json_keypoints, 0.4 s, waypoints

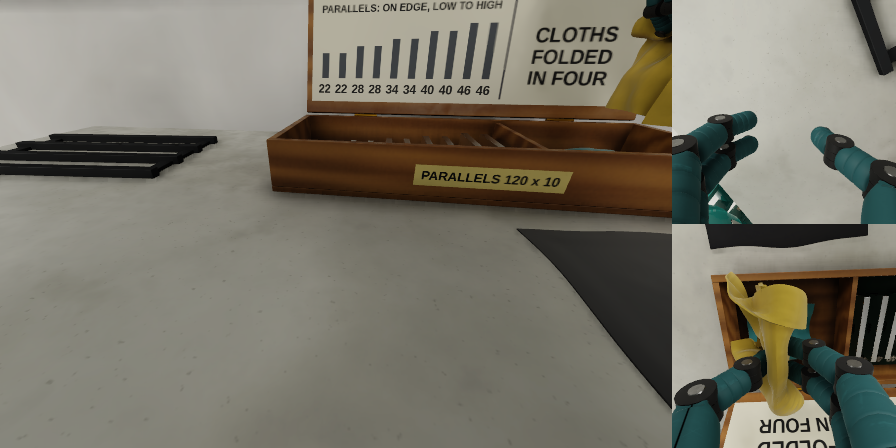R 594 -293 196, 0 1 -100, 0 100 1, 3, tips 0 -15 146, 12 5 147, -12 5 148. L 399 385 156, -1 1 -100, 87 -50 -2, 44, tips 0 31 146, 12 -30 147, -12 -29 147. Base. Head 8 30. Camera 194 13 152, 86 12 -50, 14 -99 0
{"right": {"points": [594.0, -293.8, 315.8, 593.9, -304.2, 195.7, 594.0, -280.9, 195.9], "thumb": [0.0, -15.4, 145.6], "index": [11.5, 5.3, 147.1], "middle": [-11.5, 4.8, 147.9]}, "left": {"points": [400.6, 384.0, 275.5, 426.5, 369.5, 155.0, 371.2, 401.3, 156.1], "thumb": [0.0, 31.2, 145.6], "index": [11.5, -30.0, 146.8], "middle": [-11.5, -29.4, 147.0]}, "base": [0.0, 0.0, 0.000], "head": [0.141, 0.523]}

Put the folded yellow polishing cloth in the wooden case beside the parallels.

{"right": {"points": [621.9, -336.4, 290.3, 622.2, -345.6, 170.2, 622.3, -325.6, 170.4], "thumb": [0.0, -5.5, 141.7], "index": [11.5, -3.3, 143.2], "middle": [-11.5, -4.1, 143.5]}, "left": {"points": [400.6, 384.0, 275.7, 426.4, 369.6, 155.1, 371.4, 401.2, 156.3], "thumb": [0.0, 31.9, 145.6], "index": [11.5, -29.7, 146.8], "middle": [-11.5, -29.6, 147.0]}, "base": [0.0, 0.1, 0.000]}
